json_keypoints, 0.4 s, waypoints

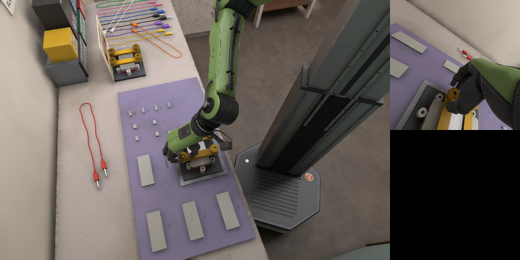R 283 -447 72, -1 3 -100, 44 -90 -3, 36, tips 14 21 124, 24 72 125, 6 72 125, -10 40 66. Base. Camera 559 -335 728, -49 -14 -86, -28 96 1
{"arm": {"points": [284.8, -450.4, 191.8, 270.8, -421.9, 72.7, 295.4, -472.4, 71.0], "thumb": [14.4, 21.0, 124.1], "index": [24.1, 72.1, 125.1], "middle": [5.9, 72.2, 125.2], "ring": [-9.9, 40.2, 66.1]}, "base": [0.0, 0.0, 0.000]}

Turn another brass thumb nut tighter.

{"arm": {"points": [283.7, -450.0, 191.3, 267.0, -423.3, 72.1, 297.9, -470.8, 70.6], "thumb": [13.7, 20.7, 124.3], "index": [23.3, 72.6, 124.8], "middle": [5.1, 72.8, 125.2], "ring": [-9.9, 40.2, 66.2]}, "base": [0.0, 0.0, 0.001]}
